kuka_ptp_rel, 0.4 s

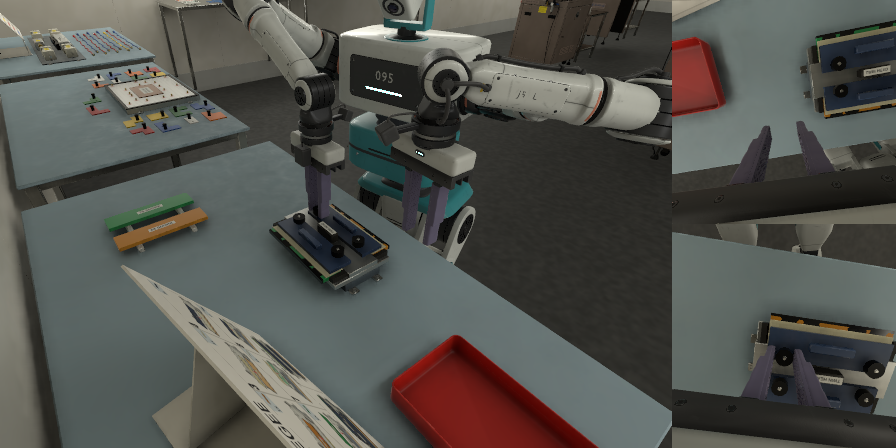R joints 125 6 -120 102 -57 62 -89, 381 2 918, 0 0 -100, 22 98 0, 29. L joints 113 58 -96 111 106 -98 -141, 407 265 998, 0 0 -100, -25 -97 0, 40. Torso joints 315. Base. Camera 915 506 1404, -62 -52 -59, -65 76 0

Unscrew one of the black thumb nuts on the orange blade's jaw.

R: PTP_REL {A1 -0.43, A2 -0.85, A3 0.71, A4 -0.58, A5 -0.11, A6 0.34, A7 0.73}
R: GRIP(28.8)
L: PTP_REL {A1 -0.05, A2 -0.09, A3 -0.03, A4 -0.14, A5 -0.02, A6 0.01, A7 -0.06}
